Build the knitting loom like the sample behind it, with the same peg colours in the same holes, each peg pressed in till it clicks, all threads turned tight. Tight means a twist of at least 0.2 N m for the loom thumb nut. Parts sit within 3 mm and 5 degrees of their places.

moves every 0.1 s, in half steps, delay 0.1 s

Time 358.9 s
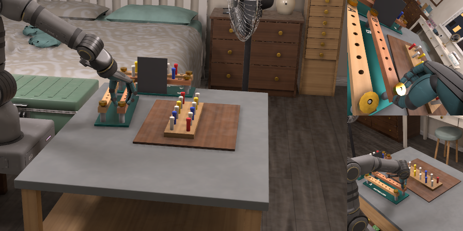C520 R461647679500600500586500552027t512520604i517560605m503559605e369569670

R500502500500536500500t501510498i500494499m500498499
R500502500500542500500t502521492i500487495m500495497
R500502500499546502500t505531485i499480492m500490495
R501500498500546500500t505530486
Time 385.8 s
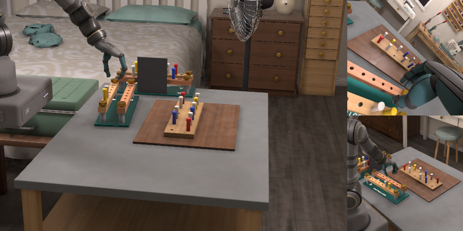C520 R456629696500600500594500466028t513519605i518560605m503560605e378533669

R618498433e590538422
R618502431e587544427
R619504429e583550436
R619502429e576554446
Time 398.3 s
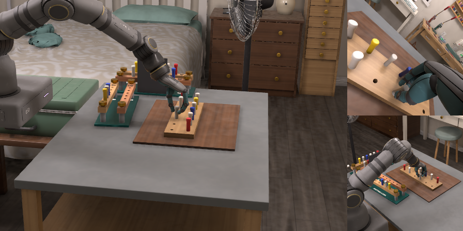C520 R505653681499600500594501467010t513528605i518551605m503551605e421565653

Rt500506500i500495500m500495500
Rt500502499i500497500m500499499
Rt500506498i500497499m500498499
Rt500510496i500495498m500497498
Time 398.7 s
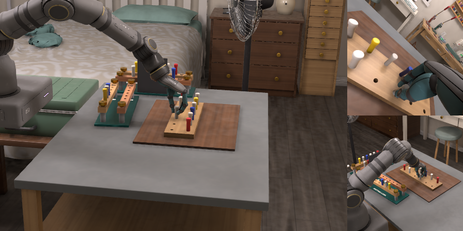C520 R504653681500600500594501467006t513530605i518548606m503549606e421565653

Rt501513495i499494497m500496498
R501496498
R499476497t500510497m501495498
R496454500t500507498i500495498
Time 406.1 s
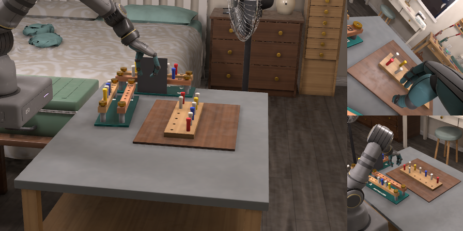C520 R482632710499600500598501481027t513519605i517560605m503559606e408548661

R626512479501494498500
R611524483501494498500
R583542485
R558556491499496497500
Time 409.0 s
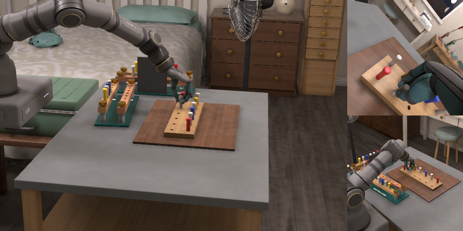C520 R508652706499600500599501486004t513531604i518548605m503547605e426572663

R460434509501498498500
R426446519500496500500
R396460525500494500500e451428487
R375472532500494500500t500508498i500495499e446428491
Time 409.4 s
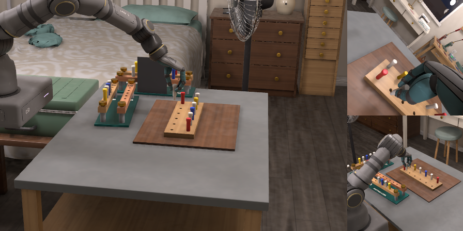C520 R500642708500600500599500487004t513531604i518548605m503547605e422564662

R366480532500494500500t500509497i500494498m501496498
R363484535499494502500t500510497i500493498
R362486537499494502500
R363486535499494502500
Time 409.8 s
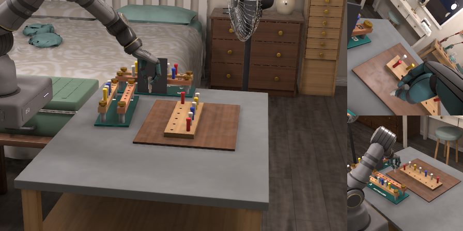C520 R479639714500600500600500491004t513531604i518547605m503547605e412552661

R367486535e436450517
R380490530501496503500e443458517
R396494525501496503500e450468516
R421498519e464476514
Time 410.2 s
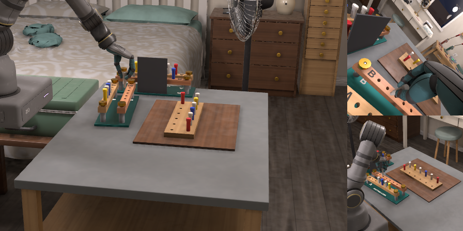C520 R458637720500600500600500493004t513531604i518547605m504547605e402543664

R442502514t500508497i499495498e477486511
R465504507500498500500t500507498i499496499m500496499
R482506505
hold
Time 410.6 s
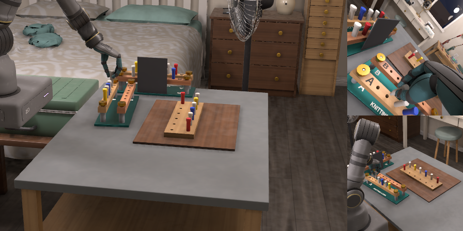C520 R448637722500600500600500495004t513531604i518547605m503547606e397539666

R497504501i499496498
hold
hold
R501498498
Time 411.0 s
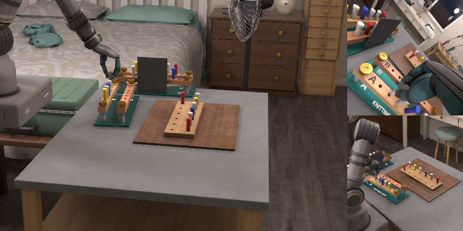C520 R448638723500600500600500495004t513530605i517547605m503547606e397540667

hold
R502498496
R504500495
R504504495
R504508497
R501512498
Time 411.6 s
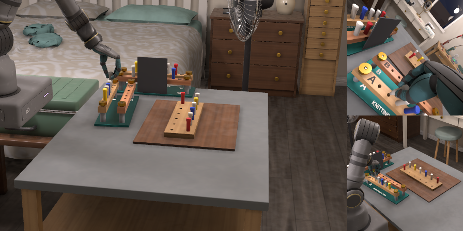C520 R448638722500600500600500495004t513530605i517547605m503547606e397540667

R501514498
R501514498
R501514498
R501512498
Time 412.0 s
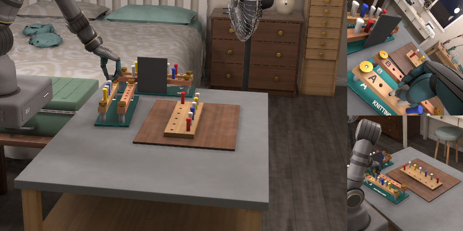C520 R448640722500600500600500495004t513530605i517547605m503547606e399541667

hold
Rt499508497i500495498m501496498
Rt500509497
Rt500510496i500494498
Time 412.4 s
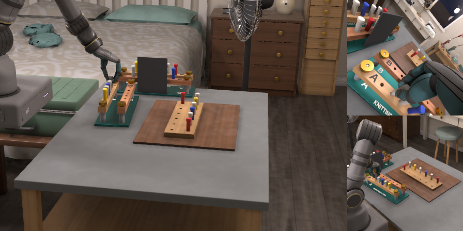C520 R448641722500600500600500495004t513531604i517547605m503547606e400541667

Rm500496498
Rt500512496i499493498m500495498
R498508499t500515495i499491497m500494497
R497514501
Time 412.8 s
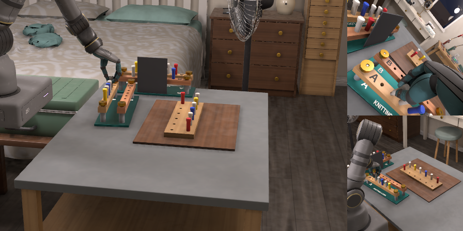C520 R448641722500600500600500495003t513531604i518547605m504547605e400541667

R497520501
R497524501i499491496
R498524499
R498526499
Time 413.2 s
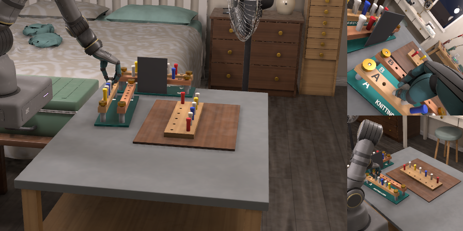C520 R448643723500600500600500495003t513531604i518546605m503547605e402542668

Rt501515494
hold
hold
R499514497t501512496i500494498m500496499
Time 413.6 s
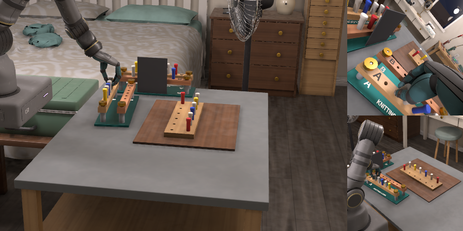C520 R448644723501600500600499495003t513531604i517546604m503547605e403543668

R499512497t500504499i500498499m500498499
R499508497t500499500i500501500m500501500
Rt500498500i500501500
R499500497t500498500i500502500m500502500
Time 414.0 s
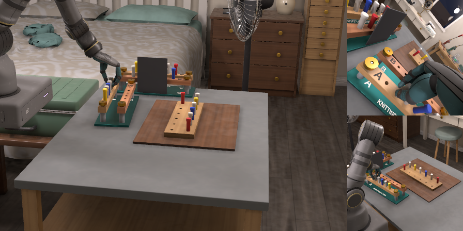C520 R448645723500600500600500495005t513530604i517547604m503548605e403543668

R499496497t500498500i500502500m500503500
R499494497t500494500i500506500m500507500
R499492497t500491500i500513500m501512500
Rm501509500
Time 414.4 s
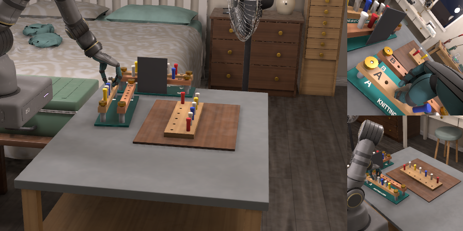C520 R448645723500600500600500495013t513526604i517551604m503553605e403543668

R501492498t499495500i500507500
R501486498i500502501m500501500
R501474498
R501456498t500499500
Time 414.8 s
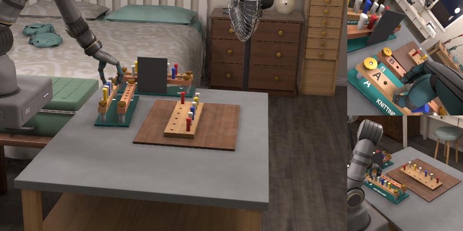C520 R448643723500600500600500495028t513520604i518560605m504560605e402542668

R504444497i500499500
R513450497
R522466495
R532486494e511506487
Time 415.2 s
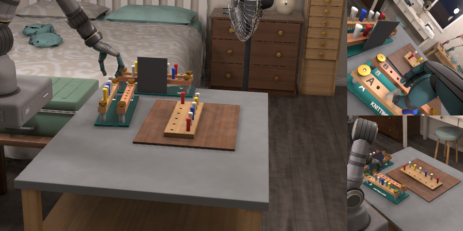C520 R449635723500600500600500495028t513519604i517560605m504560605e395538667

R533500492
R526510493
R513514495
R504512497
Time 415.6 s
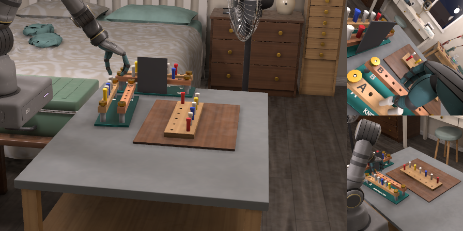C520 R453635722500600500600500495028t513519604i517560605m504560605e397540666

R496510498
R497510496
R497514496
R499522497
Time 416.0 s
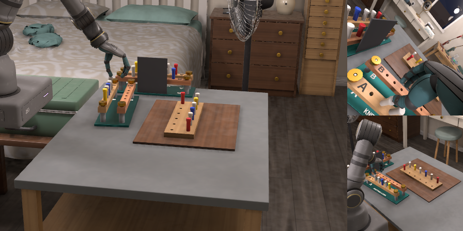C520 R453636722500600500600500495027t513520604i517560605m504560605e398540666

R499530497t500499501
Rt499498501
hold
R500520496t498496502
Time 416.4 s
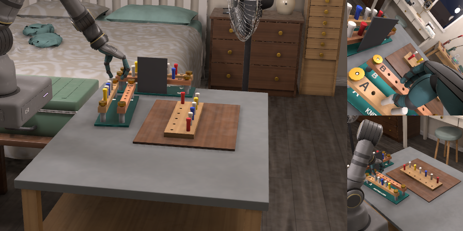C520 R453638722500600501600500495025t514522603i517559605m504560605e400541666

Rt498495502
Rt498494502
hold
R501512494t497493502
R500496496t497492502
R504484495t497492502
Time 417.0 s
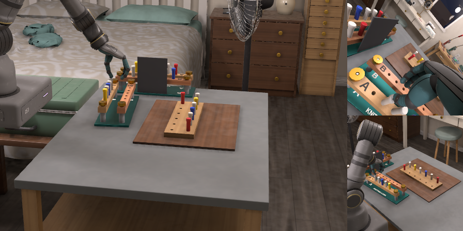C520 R453638722499600501600501495025t514522604i517559605m504560605e400541666

R513474495t497492501
R535472497t499498500
R567484495500502500500t501503499
R597502494500504500500t502505499e563542489
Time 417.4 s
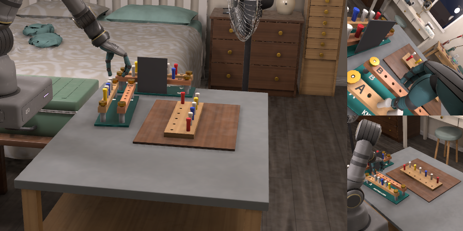C520 R455635721500600500600500495033t511514606i517559605m504560605e398540665

R622516493500506500500e580558490
R633522492500508500500e584570497
R639526490e581574504
R640528491501506498500e575580510
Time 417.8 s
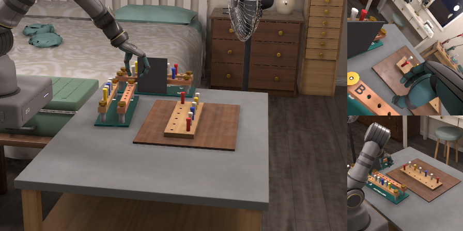C520 R473636721499600500600501492029t513519605i517559605m504560605e409548664

R640530491501506498500e569584518
R630530490501506498500e560584523
R614528491501506498500e550580525
R591524491
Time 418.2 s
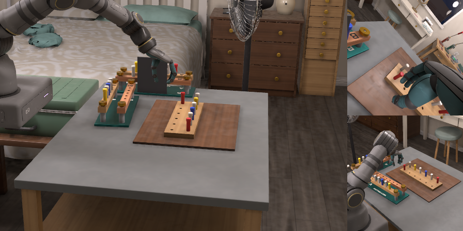C520 R495641719499600500599501489028t513519605i517559605m504560605e421562666

R568520493501504498500
R546514496
R528510498
R514506498
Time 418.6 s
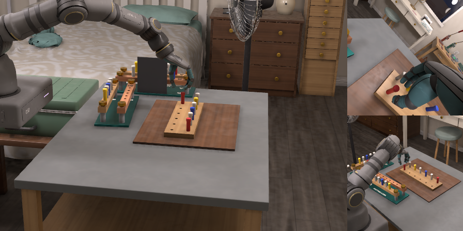C520 R508644718499600500599501486028t513519605i517559605m504560605e426572670

hold
hold
hold
R498512499t500503500i500497500m500498500
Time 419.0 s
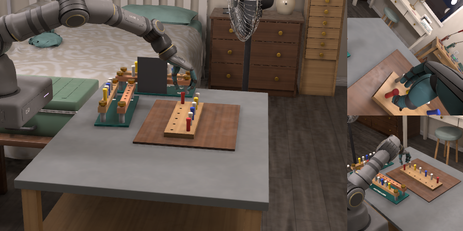C520 R510645718499600500599501486028t513519605i517559605m504560605e427573671

R497524501t500505500i500495500m500496500
R497536501t500505500i500495500m500496500
R500540500t500505500i500495500m500496500
R501534498t500505500i500495500m500496500
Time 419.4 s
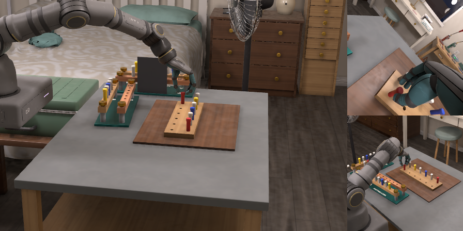C520 R510649719499600500599501486020t513523605i517555605m504556605e427575671

R501524498t500505500i500495500m500496500
Rt500505500i500495500m500496500
Rt500505500i500495500m500496500
Rt500505500i500494500m500496500
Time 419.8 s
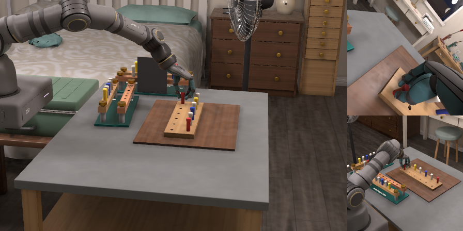C520 R510653718499600500599501486009t513529605i517549606m504552605e428577672

Rm500496500
Rt500500499i500500499m500495500
Rt500506498i500496498m500500499
Rt501511497i500494498m500499499
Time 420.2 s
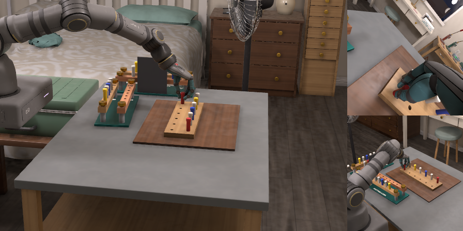C520 R510653719499600500599501486006t513529605i518547606m504548606e428577672

R498496499t501511497m500500499
R498476499m500498499
R496454500i499494498
R481438502m500496499
